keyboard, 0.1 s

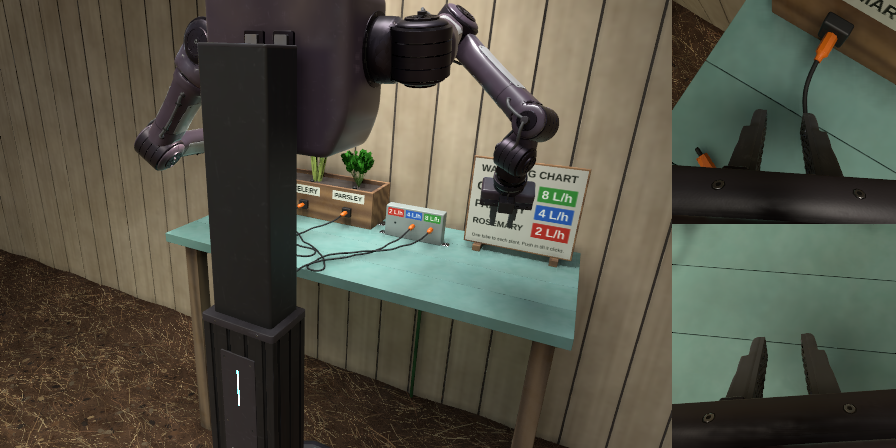R 406 374 1066, 16 85 50, 95 0 -30, 28. L -305 471 1577, 1 86 52, 100 0 -2, 28. Base. Camera 1394, 1 35 94, 100 -3 0

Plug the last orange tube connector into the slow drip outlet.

L> a5 f2 s9 q4
